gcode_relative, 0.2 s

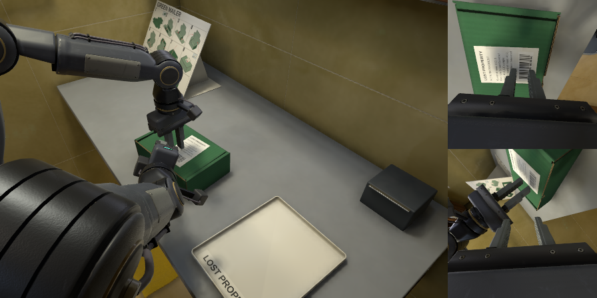R 416 65 167, 52 78 -34, -56 1 -83, 43. L 505 125 104, 0 0 -100, -100 1 0, 20. Base. Camera 155 -412 623, 54 54 -65, 70 -71 -1

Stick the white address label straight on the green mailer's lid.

T1 G91 G1 X-8.6 Y-19.8 Z23.4 A0.1 B3.1 C0.0 S60.4
T2 G91 G1 X-2.4 Y0.0 Z-9.5
